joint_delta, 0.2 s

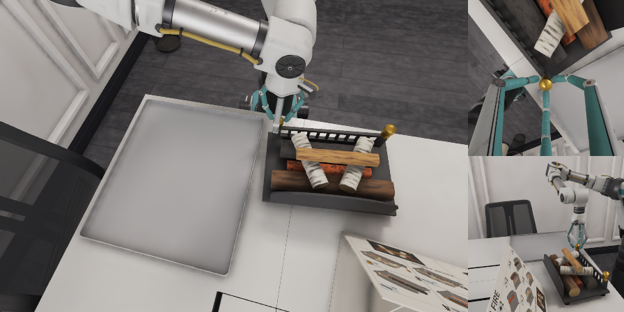R joints 117 27 -112 119 -80 71 -24, 380 -17 108, 0 0 -100, 35 -94 0, 33, tips 0 -23 199, 20 11 200, -20 12 200. Torso joints 263. Base. Camera 792 -65 694, -45 -10 -89, -9 99 -7

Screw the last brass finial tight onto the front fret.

R481506523501489521136499t500500500i500500500m500500500 B500500500
